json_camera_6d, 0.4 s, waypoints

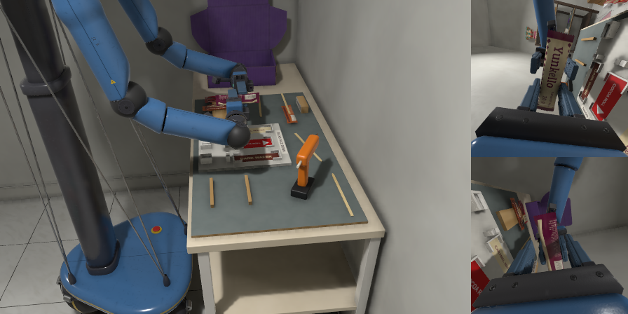R -9 -185 1353, -7 -55 83, -4 -83 -55, 61. L 25 -201 1371, 7 55 -83, 4 83 56, 37. Base. Camera 772, -4 -83 -55
{"right": {"position": [-0.009, -0.185, 1.353], "rotation": [-0.997, 0.075, -0.036, -0.042, -0.834, -0.551], "gripper": 0.061}, "left": {"position": [0.025, -0.201, 1.371], "rotation": [-0.996, 0.076, -0.035, 0.044, 0.830, 0.556], "gripper": 0.037}, "base": [0.000, 0.000, 0.000]}

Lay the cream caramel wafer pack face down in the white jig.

{"right": {"position": [-0.010, -0.190, 1.360], "rotation": [-0.997, 0.075, -0.036, -0.043, -0.835, -0.549], "gripper": 0.061}, "left": {"position": [0.025, -0.201, 1.371], "rotation": [-0.997, 0.075, -0.036, 0.043, 0.827, 0.560], "gripper": 0.035}, "base": [0.000, 0.000, 0.000]}
